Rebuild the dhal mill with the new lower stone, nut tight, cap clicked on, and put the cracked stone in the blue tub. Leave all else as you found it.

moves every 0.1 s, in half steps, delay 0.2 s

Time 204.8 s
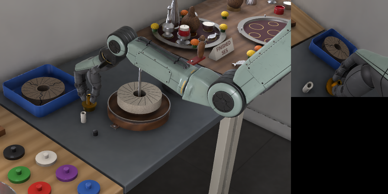C533 R465700557500600500424500565007t519540649i531567650m508568650r486549579e562651493

Rt501508498i499496499
Rt501509498m500495499r500500497
Ri499495499m500495498r500500497
Rt500510497r500500497
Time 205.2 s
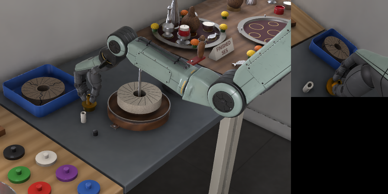C533 R465700557500600500424500565005t520542648i531567650m508566650r486549575e562651493

Rr500501497
Rr500501497
R499500502
Rr500501497
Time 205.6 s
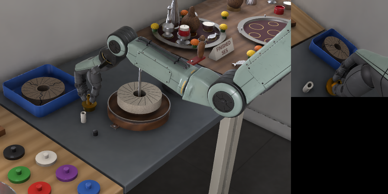C533 R465700557500600500424500565005t520542649i531567650m508566650r486550571e562651493

hold
hold
R500480500t499510497i499496498r500501498
R503454499
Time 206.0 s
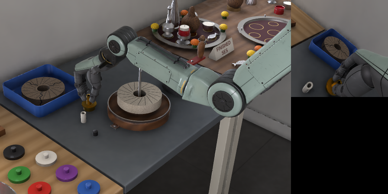C533 R465700557500600500424500565005t520542649i531567650m508566650r486551569e561651493

R513426500m499495497
R528408498
R542400496t500511497m500494497
R554404493t500513496i499495498m500494497
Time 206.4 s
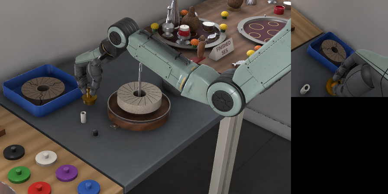C533 R468685557500600501424499565005t520542648i531567649m508566650r486551567e562651493

R565410494t500514495i499494498m500493496
R573416496
R579422494
R584428492
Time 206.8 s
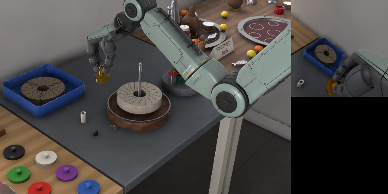C533 R479668556499600501424499565004t520543648i531567649m508566649r486551567e566653494

R586440493
R580454492
R560478496
R537498498
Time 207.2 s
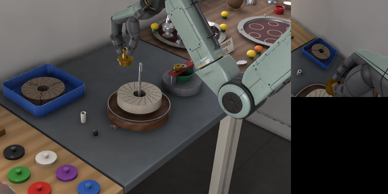C533 R498653555499600501424499565004t520543648i531567649m508566649r486551567e571655495

R517504497
hold
hold
hold
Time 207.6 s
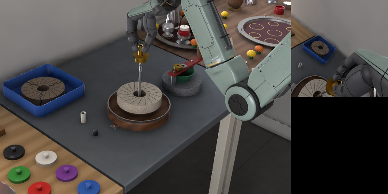C533 R505652554500600500424500565004t520543648i531567649m508566649r486551567e574656495

R502500501499500502500
R502504501500500504500
R502508501500500504500
R503508499500500504500
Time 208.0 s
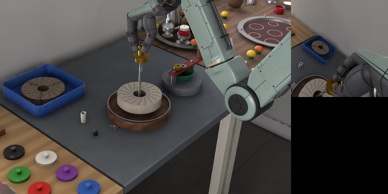C533 R505653554499600500424499565004t520543648i531567649m508566649r486551567e575656495

R501508498
R500508500
R500508500t499513496m499492496
R500508500
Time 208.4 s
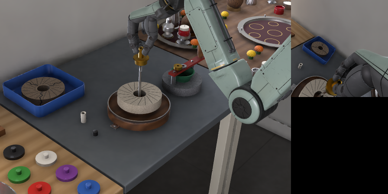C533 R505655554497600500424497565004t520543648i531567649m508566649r486551567e576657493

R501506498
hold
hold
hold
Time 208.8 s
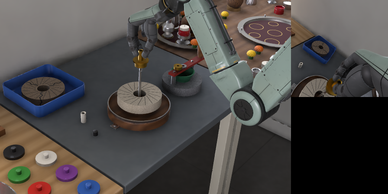C533 R505657554497600500424497565004t519543648i531567649m508566649r486551567e577658492

R500518500
R500538500
R500552500
R502560501
